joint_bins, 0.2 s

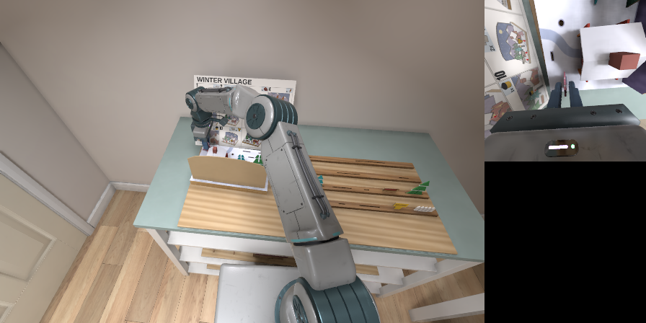R joints -14 66 35 59 -35 65 -37, 645 336 872, 0 0 -100, -99 11 0, 14. Torso joints 535. Base. Camera 1 154 1542, 64 3 -77, 5 -100 0

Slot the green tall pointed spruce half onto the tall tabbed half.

128 128 128 128 128 129 128 32 128 128 128 128
